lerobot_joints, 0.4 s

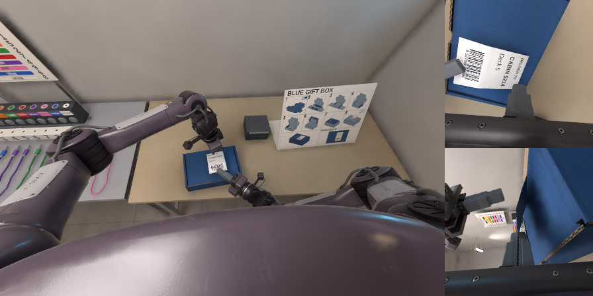R joints 30 40 -115 89 60 6 -42, 385 -34 109, 72 69 -10, -8 -7 -99, 0. L joints 61 14 -81 78 -74 -29 74, 484 -24 138, 11 -13 -98, 94 33 7, 0. Torso joints 929. Base. Camera 122 -10 773, 49 -6 -87, -13 -99 0
{"right_j1.pos": 30.5, "right_j2.pos": 39.9, "right_j3.pos": -115.3, "right_j4.pos": 88.6, "right_j5.pos": 60.2, "right_j6.pos": 6.1, "right_j7.pos": -41.6, "right_grip.pos": 0, "left_j1.pos": 61.2, "left_j2.pos": 13.8, "left_j3.pos": -80.5, "left_j4.pos": 77.5, "left_j5.pos": -74.0, "left_j6.pos": -29.2, "left_j7.pos": 74.0, "left_grip.pos": 0, "t1.pos": 929.1, "forward.pos": 0.0, "left.pos": 0.0, "turn_left.pos": 0.0}

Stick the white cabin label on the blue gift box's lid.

{"right_j1.pos": 29.4, "right_j2.pos": 38.7, "right_j3.pos": -114.9, "right_j4.pos": 86.2, "right_j5.pos": 60.5, "right_j6.pos": 6.8, "right_j7.pos": -40.8, "right_grip.pos": 0, "left_j1.pos": 59.4, "left_j2.pos": 13.3, "left_j3.pos": -82.0, "left_j4.pos": 74.6, "left_j5.pos": -70.0, "left_j6.pos": -29.6, "left_j7.pos": 70.6, "left_grip.pos": 0, "t1.pos": 929.1, "forward.pos": 0.0, "left.pos": 0.1, "turn_left.pos": 0.0}
